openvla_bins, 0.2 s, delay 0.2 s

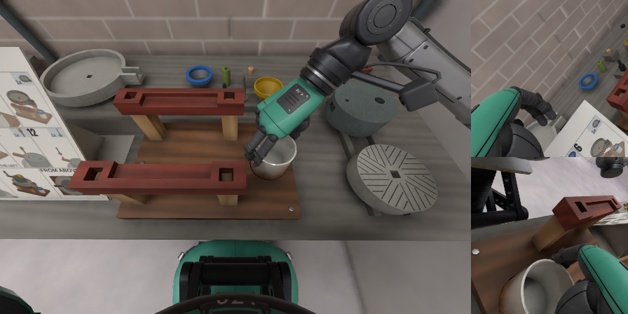R 83 -18 336, 1 46 89, -87 45 -23, 81, tips 15 0 125, 24 97 126, 6 95 125, -11 43 56, -22 42 51. L -380 -146 176, 10 26 96, -41 89 -19, 50, tips 15 -14 124, 24 -79 126, 6 -79 126, -10 -40 66, -21 -39 59. Base. Head 0 42. Camera 384, 0 -48 -88

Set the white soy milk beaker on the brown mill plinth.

128 128 128 128 128 128 224 128 113 128 129 134 127 128 136 128 128 128 128 128 128 128 128 128 128 128 128 128 133 128 128 128 128 128 128 128 128 128 128 128 128 128 128 128 128 128 128 128 128
